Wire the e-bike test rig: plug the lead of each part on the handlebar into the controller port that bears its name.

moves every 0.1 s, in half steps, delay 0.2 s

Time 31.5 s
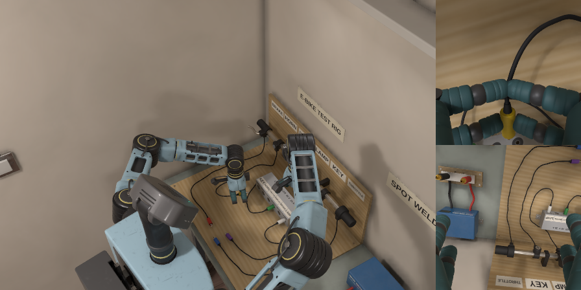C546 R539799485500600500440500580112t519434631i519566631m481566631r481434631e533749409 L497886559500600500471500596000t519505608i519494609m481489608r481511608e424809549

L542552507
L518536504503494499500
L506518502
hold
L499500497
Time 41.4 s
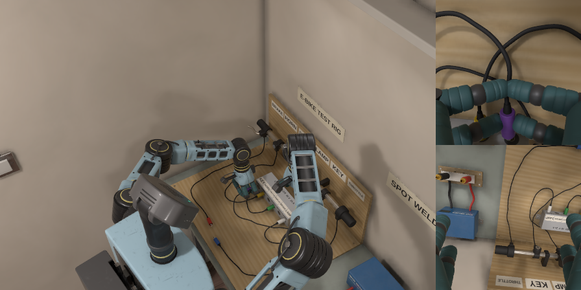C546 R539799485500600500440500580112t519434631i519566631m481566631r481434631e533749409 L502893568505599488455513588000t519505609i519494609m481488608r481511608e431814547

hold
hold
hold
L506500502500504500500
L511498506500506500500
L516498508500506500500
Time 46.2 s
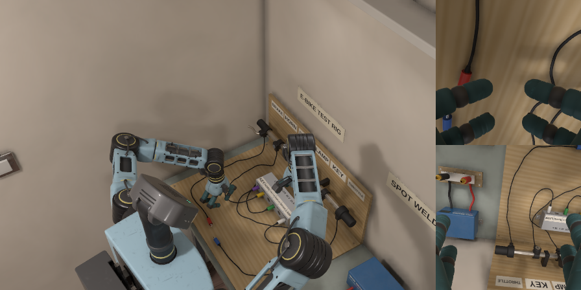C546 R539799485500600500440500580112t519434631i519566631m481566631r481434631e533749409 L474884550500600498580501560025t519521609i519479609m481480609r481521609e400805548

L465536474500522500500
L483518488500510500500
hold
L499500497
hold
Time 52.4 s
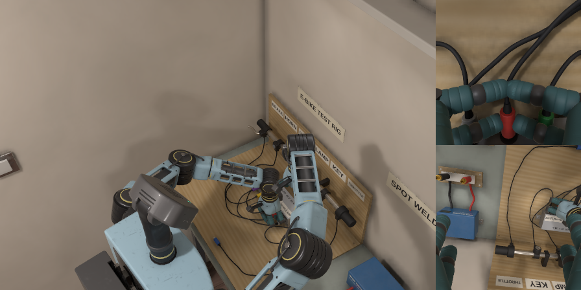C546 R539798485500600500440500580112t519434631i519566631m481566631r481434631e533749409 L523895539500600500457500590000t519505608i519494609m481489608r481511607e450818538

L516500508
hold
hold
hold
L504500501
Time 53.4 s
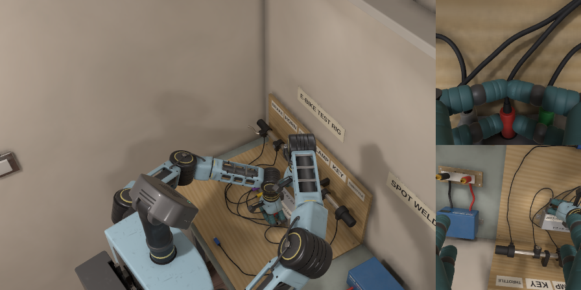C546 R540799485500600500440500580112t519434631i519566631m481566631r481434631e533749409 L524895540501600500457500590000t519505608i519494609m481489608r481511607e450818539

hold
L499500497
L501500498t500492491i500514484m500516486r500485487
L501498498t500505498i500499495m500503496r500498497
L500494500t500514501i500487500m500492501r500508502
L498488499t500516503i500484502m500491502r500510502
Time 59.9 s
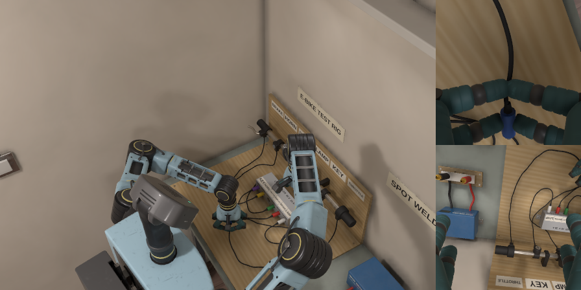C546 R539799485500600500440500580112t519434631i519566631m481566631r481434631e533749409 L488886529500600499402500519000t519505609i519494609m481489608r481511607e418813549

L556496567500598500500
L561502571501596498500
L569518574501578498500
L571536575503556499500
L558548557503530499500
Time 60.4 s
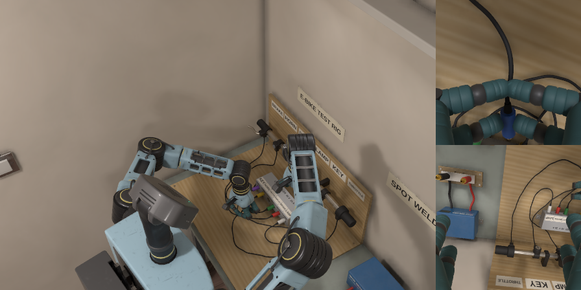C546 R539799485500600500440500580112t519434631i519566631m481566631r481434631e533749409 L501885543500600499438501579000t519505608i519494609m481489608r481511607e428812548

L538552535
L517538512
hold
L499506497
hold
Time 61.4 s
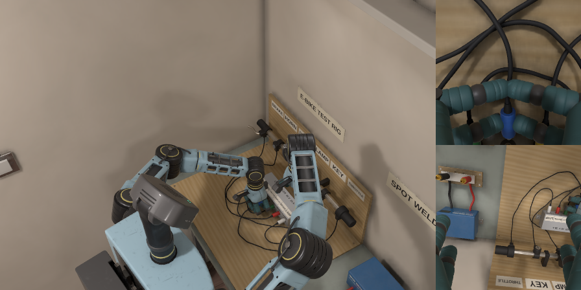C546 R539799485500600500440500580112t519434631i519566631m481566631r481434631e533749409 L511895553500600500454500589000t519505608i519494609m481489608r481511607e438816544

L518498509
L518500509
L518500509
L520500509
L524500511
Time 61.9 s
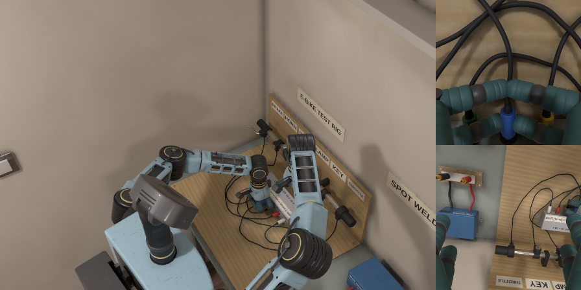C546 R539798485500600500440500580112t519434631i519566631m481566631r481434631e533749409 L514895555500600499456500590000t519505608i519494609m481489608r481511607e442817543

L520500509
hold
Lr500479480
hold
hold
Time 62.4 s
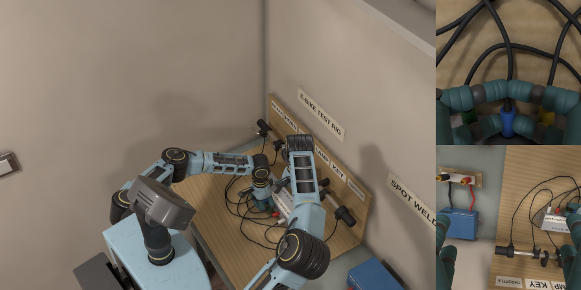C546 R538798485500600500440500580112t519434631i519566631m481566631r481434631e533750409 L516895556501600500456500590000t519505608i519494609m481489608r481511607e444817541

L504500501
L495500496
L493500495
hold
hold
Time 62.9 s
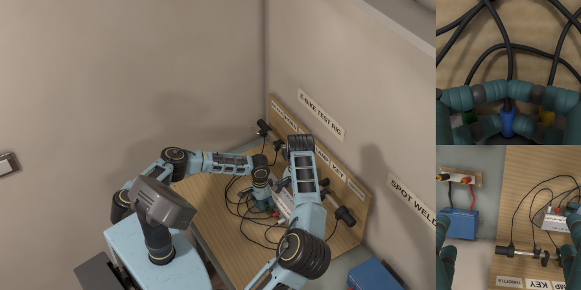C546 R539799485500600500440500580112t519434631i519566631m481566631r481434631e533749409 L515895555501600500456500590000t519505608i519494609m481489608r481511607e443817542

hold
hold
L499500497i500521476r500480480
L501500498t500493491i500514485m500515486r500486487
L501498498t500508500i500496498m500499498r500501499
L501496498t500520502i500481502m500487502r500514503
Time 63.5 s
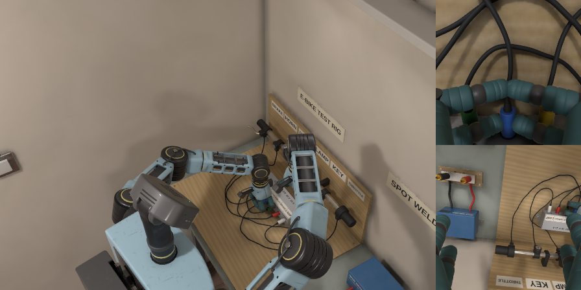C546 R539799485500600500440500580112t519434631i519566631m481566631r481434631e533749409 L515895555500600500456501590000t519505608i519494609m481489608r481511607e443817542

L501488498t500521503i500478503m500484503r500516504
L499480497i500480503m500484503r500517504e503486503
L499460497t500506501i500491501m500487503r500514503
L497440497t500501500i500498500m500490502r500510502
L496412494m500495501r500504501
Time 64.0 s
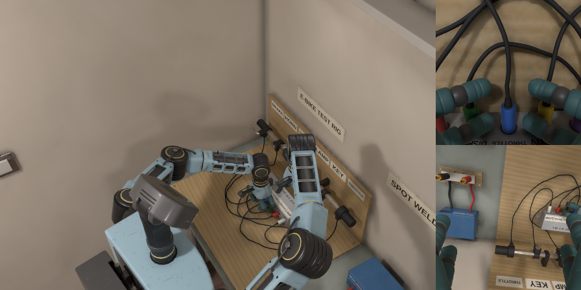C546 R539799485500600500440500580112t519434631i519566631m481566631r481434631e533749409 L515893555500600500456500590036t519526610i519474611m481475610r481525610e442815543

L493394491500498500500m500499500r500500499
L490382488m500500499
L486378484500496500500m500501499r500499499
L485378482499496502500e485448512
L484382479499496502500
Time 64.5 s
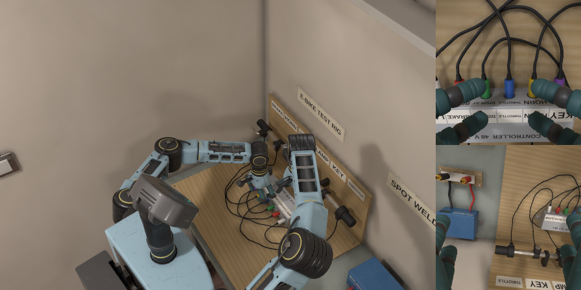C546 R539799485500600500440500580112t519434631i519566631m481566631r481434631e533749409 L514873554501600500455500589036t519526610i519474610m481473611r481526611e438807547

L484390479499496502500
L484406479
L488438485
L493468491
hold
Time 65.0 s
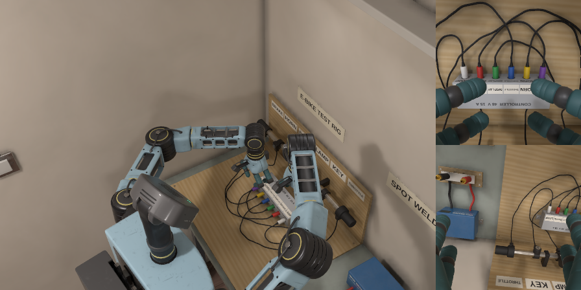C546 R539799485500600500440500580112t519434631i519566631m481566631r481434631e533749409 L511850551501600500452500588036t519526610i519474610m481474610r481526611e434798548

hold
hold
hold
hold
hold
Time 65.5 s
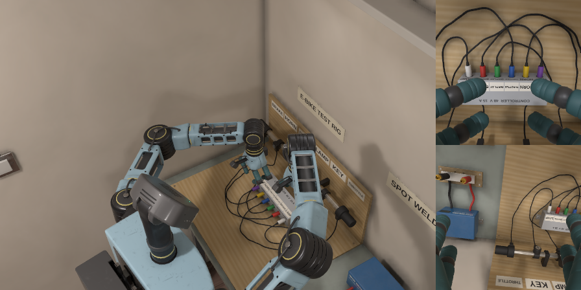C546 R539799485500600500440500580112t519434631i519566631m481566631r481434631e533749409 L511848550500600500452500588036t519526610i519474610m481474610r481526611e434798548

hold
hold
hold
hold
hold
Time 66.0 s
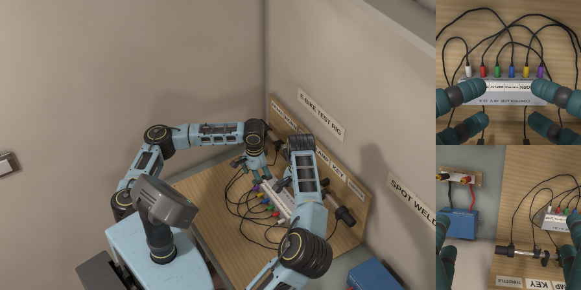C546 R539799485500600500440500580112t519434631i519566631m481566631r481434631e533749409 L511848550500600500452500588036t519526610i519474610m481474610r481526611e434798548

hold
hold
hold
hold
hold
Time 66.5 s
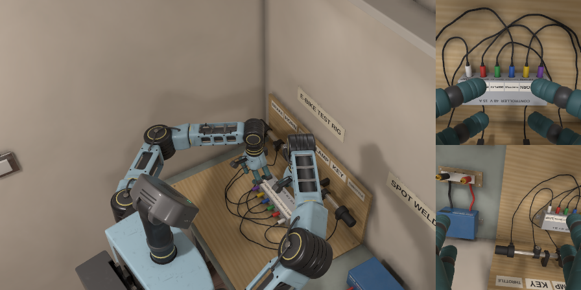C546 R539799485500600500440500580112t519434631i519566631m481566631r481434631e533749409 L511848550500600500452500588036t519526610i519474610m481474610r481526611e434798548

done
